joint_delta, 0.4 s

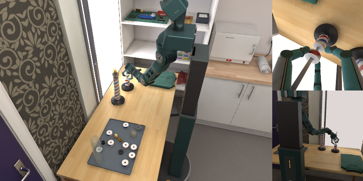R joints 39 26 66 -44 -53 -96, 486 -411 163, 33 -28 -90, 21 95 -22, 50, tips 0 -34 153, 27 16 152, -30 17 153. Torso joints 789. Base. Camera -56 1059 1271, 23 -73 -64, -96 -29 -1

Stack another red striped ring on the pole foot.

R500514396443562588498t500501500i500500500m501499500 B500500500
